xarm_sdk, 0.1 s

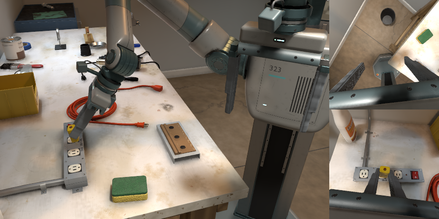R 528 -539 1018, 37 -46 -81, -78 -62 0, 28. L 522 -23 1223, 0 0 -100, 0 -100 0, 128. Camera 1028 24 1510, -76 -40 -51, -47 88 1
right.set_servo_cartesian([528.0, -538.7, 1018.4, -179.9, -35.9, -51.5])
right.set_gripper_position(184)
left.set_servo_cartesian([522.4, -23.3, 1223.0, -179.9, 0.2, 0.0])
left.set_gripper_position(850)

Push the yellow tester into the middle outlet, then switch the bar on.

right.set_servo_cartesian([535.0, -543.2, 1006.3, -179.9, -42.7, -47.0])
right.set_gripper_position(1)
left.set_servo_cartesian([522.3, -23.6, 1223.0, -179.9, 0.1, 0.0])
